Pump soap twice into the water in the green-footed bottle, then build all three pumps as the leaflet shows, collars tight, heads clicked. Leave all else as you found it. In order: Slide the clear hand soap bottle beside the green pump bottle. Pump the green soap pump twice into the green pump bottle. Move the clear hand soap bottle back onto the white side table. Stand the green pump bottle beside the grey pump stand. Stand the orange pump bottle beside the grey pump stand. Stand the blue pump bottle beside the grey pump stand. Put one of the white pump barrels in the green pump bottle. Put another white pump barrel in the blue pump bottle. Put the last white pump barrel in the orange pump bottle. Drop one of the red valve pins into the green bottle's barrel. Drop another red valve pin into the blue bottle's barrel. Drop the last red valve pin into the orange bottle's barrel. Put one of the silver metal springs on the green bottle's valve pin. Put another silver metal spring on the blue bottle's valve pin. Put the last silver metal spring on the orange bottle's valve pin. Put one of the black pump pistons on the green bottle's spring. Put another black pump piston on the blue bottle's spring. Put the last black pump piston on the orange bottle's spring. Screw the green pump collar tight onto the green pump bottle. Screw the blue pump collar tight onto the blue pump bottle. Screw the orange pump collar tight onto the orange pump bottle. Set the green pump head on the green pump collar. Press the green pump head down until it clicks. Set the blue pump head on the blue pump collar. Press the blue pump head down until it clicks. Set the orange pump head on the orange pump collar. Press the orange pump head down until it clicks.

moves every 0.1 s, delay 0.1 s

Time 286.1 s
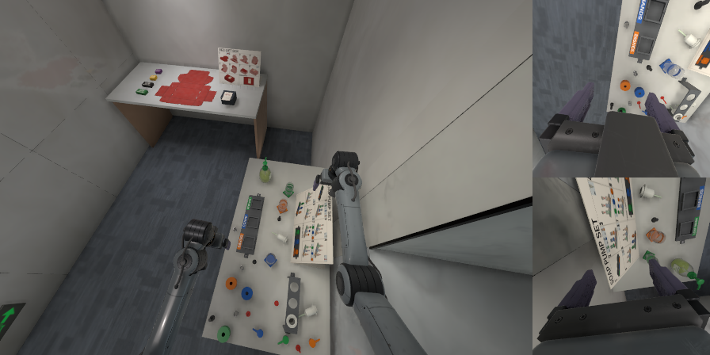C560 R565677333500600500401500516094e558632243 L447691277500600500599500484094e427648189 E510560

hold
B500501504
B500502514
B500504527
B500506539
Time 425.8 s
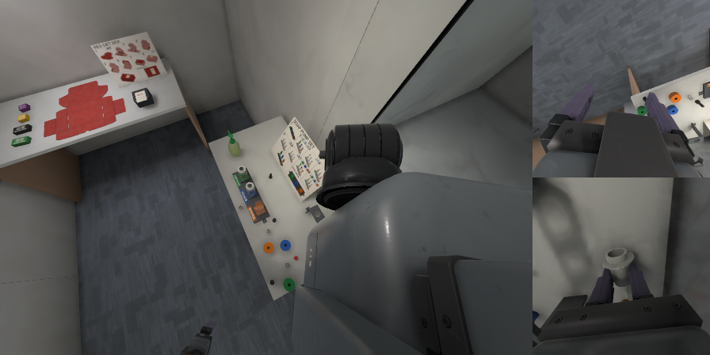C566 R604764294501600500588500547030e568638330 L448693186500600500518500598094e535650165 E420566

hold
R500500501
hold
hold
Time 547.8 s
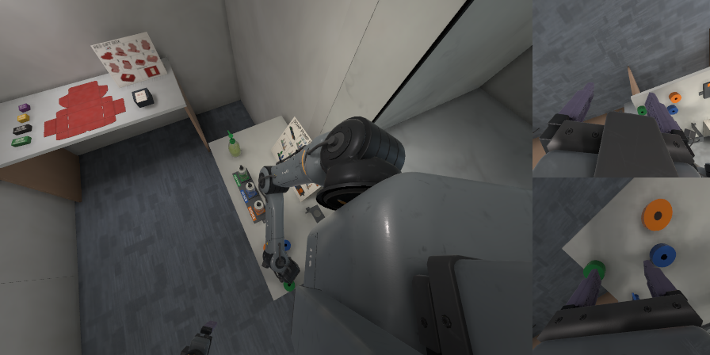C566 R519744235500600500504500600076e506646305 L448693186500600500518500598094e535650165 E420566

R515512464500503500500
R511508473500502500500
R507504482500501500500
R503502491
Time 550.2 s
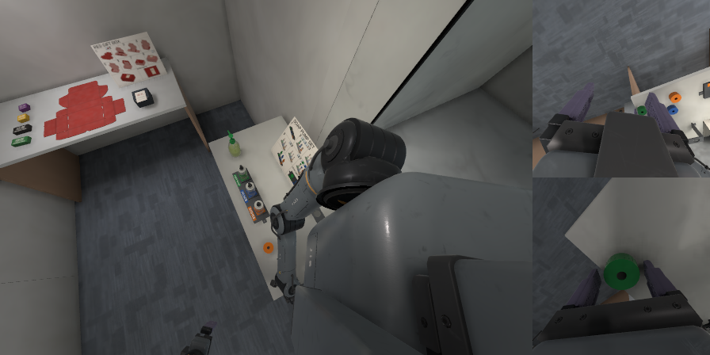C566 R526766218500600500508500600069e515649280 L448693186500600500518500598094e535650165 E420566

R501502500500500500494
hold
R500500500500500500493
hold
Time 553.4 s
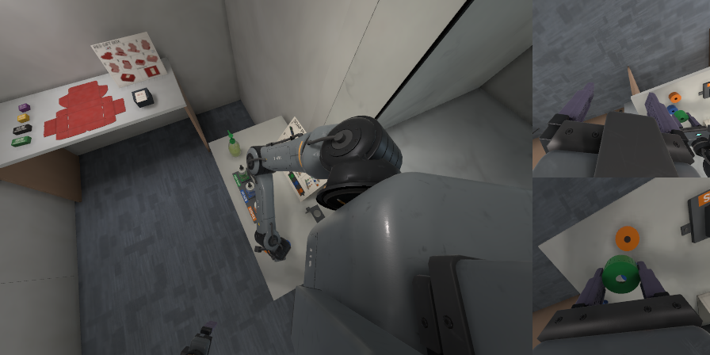C566 R508738264500600500478500598056e493627333 L448693186500600500518500598094e535650165 E420566

R482482544500491500500
R482481544500492500500e506469538
R483481545500492500500e514471538
R483482544500492500500e514470534
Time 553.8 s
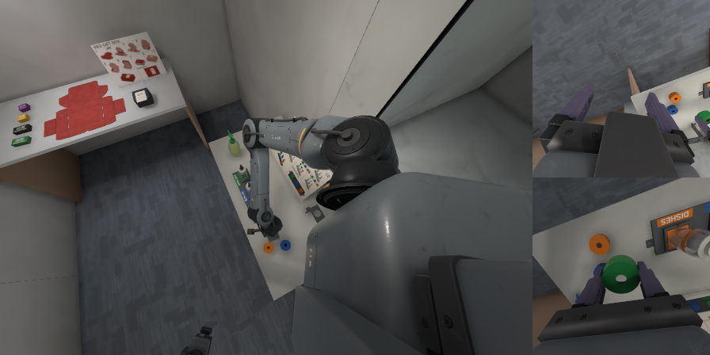C566 R500730284500600500465500594056e495613350 L448693186500600500518500598094e535650165 E420566

R482483544500491500500e514469530
R481485545500491500500e522473529
R481488547500491500500e523476525
R482492548500491500500
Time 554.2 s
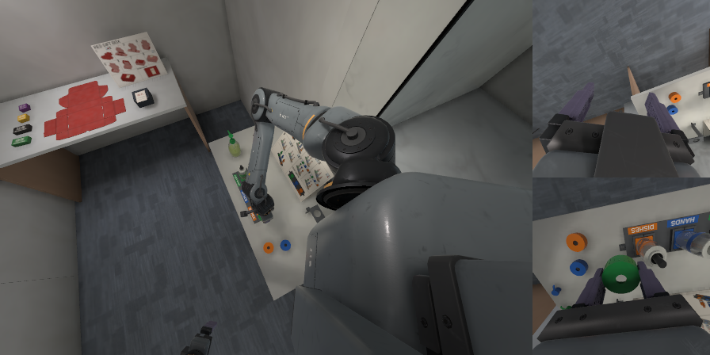C566 R493723301500600500454500589056e501604360 L448693186500600500518500598094e535650165 E420566

R481495548500491500500
R481498547501491500500
R480499547501491500500
R480499548500491500500
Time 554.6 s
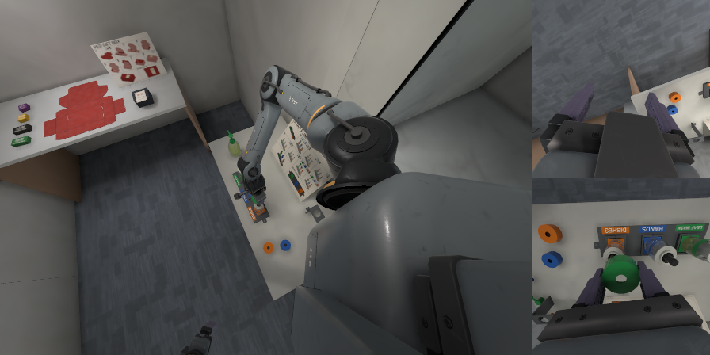C566 R485720323500600500442500582056e508594367 L448693186500600500518500598094e535650165 E420566

R481499548500491500500e511492506
R482500548500491500500e508495504
R481500548500491500500e502496502
R480499548501491500500
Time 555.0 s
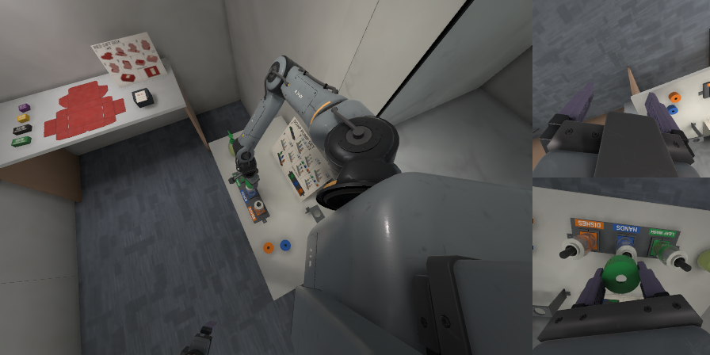C566 R476721344500600500431500573056e512590370 L448693186500600500518500598094e535650165 E420566

R480499547501491500500
R482499543500492500500
R485499538500493500500
R488497530500494500500
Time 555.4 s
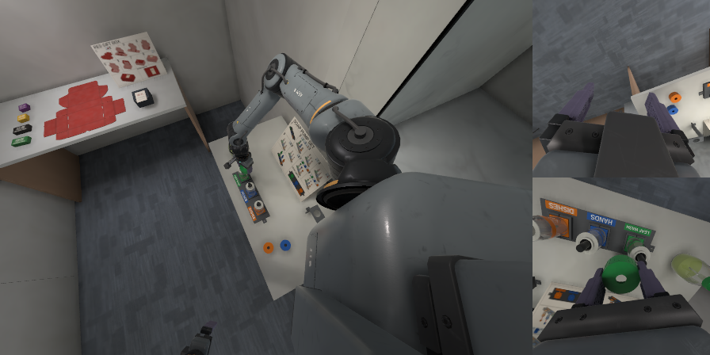C566 R468720365500600500422500563056e510589370 L448693186500600500518500598094e535650165 E420566

R490495520500496500500
R495498510501498500500
R500502503
R502504500
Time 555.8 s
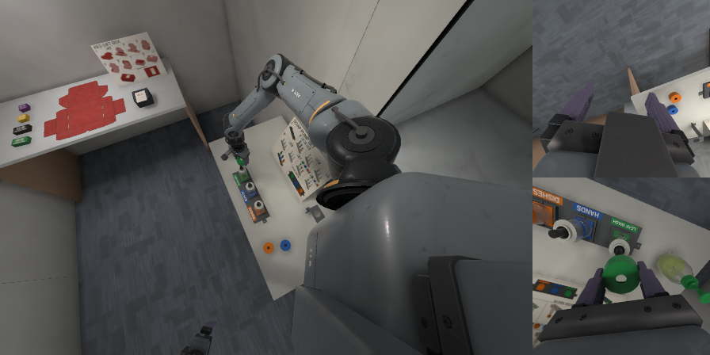C566 R464719374500600500418500557056e508589369 L448693186500600500518500598094e535650165 E420566

R501503501
hold
hold
hold
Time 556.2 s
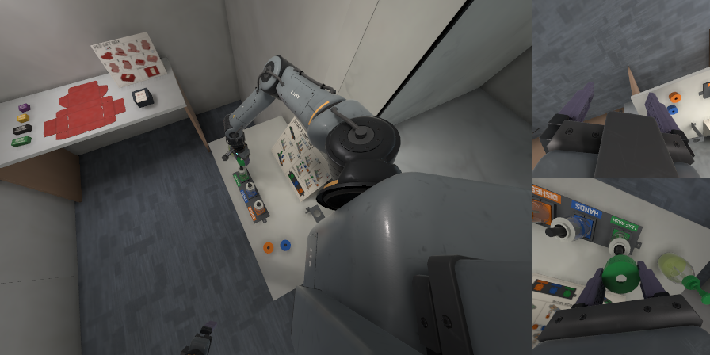C566 R464720375501600501418500557056e508589369 L448693186500600500518500598094e535650165 E420566

hold
hold
hold
hold
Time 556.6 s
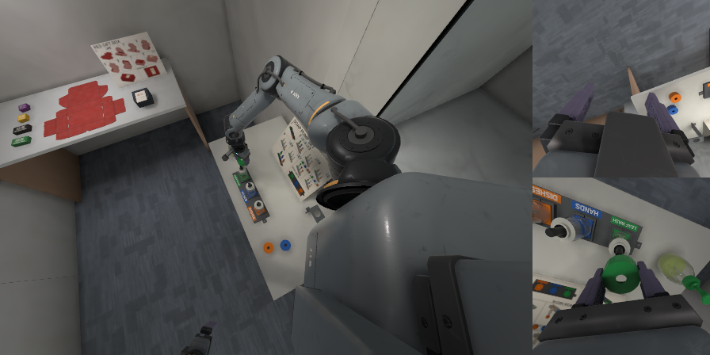C566 R464720375501600501418500557056e508589369 L448693186500600500518500598094e535650165 E420566

R496504494
R492509489
R492510489
R496510493
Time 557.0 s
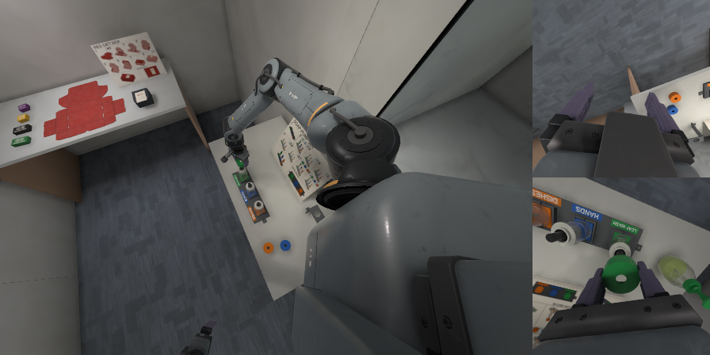C566 R462722371501600500418500557056e505592367 L448693186500600500518500598094e535650165 E420566

R498513497
R499516499
R500516499
R500515500499500501500
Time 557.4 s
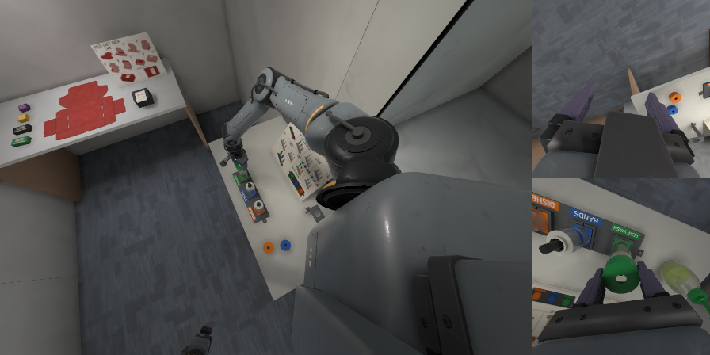C566 R461729370501600501418500557056e502597364 L448693186500600500518500598094e535650165 E420566

R501512500493500505500
R502507501488500508500
R503504503489500508500
R501504502492500507500
